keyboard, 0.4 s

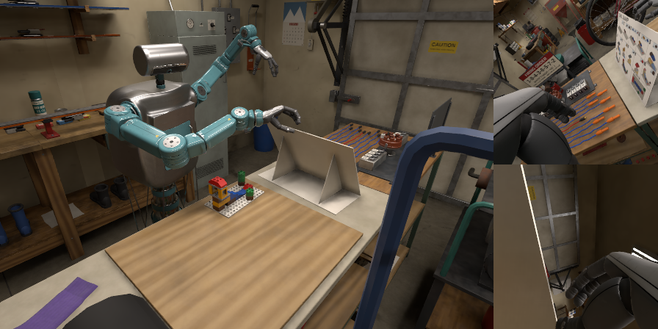R 191 372 1082, 84 52 -19, 53 -68 50, 26, tips 15 26 125, 23 67 125, 6 67 125. L 94 250 1560, 0 100 0, -88 0 47, 96, tips 15 12 123, 21 -106 124, 4 -106 125. Base. Camera 657, 0 45 89, 100 -1 0

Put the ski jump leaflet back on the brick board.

R> d33 f26 s4 e1 x11 thumb 0 6 0 index 0 -4 0 middle 0 -5 0
